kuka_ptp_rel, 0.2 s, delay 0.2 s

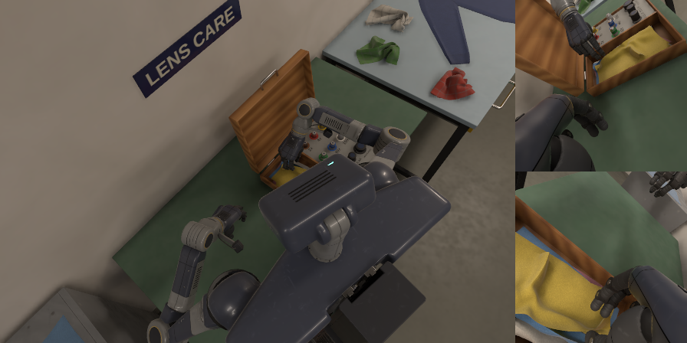R joints 64 64 -84 83 101 -90 -86, 422 -247 78, 0 0 -100, -25 97 0, 22, tips 15 28 124, 24 65 125, 7 65 125, -10 40 66, -21 39 60. L joints 60 53 -77 132 70 -85 -4, 325 88 170, 0 -1 -100, -42 91 0, 52, tips 15 -13 125, 24 -80 125, 6 -80 125, -10 -40 66, -21 -39 59. Torso joints 576. Base. Camera -81 170 1224, 43 -22 -87, -61 -78 -11

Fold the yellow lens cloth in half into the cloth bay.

R: PTP_REL {A1 -1.04, A2 -0.29, A3 -0.26, A4 -1.63, A5 -0.20, A6 -0.66, A7 -2.55}
L: GRIP(52.0)
